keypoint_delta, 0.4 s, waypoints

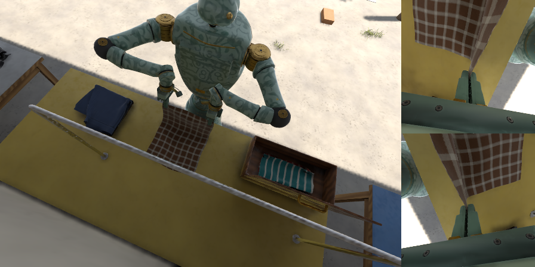R -139 892 557, -8 97 -23, -35 -25 -90, 2. L 109 895 456, -9 97 -23, 35 25 90, 2. Base. Camera 1073, 6 92 40, 100 -6 0

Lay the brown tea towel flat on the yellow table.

R511561527530500577526515568 L511562529531501575528515565 B500500500
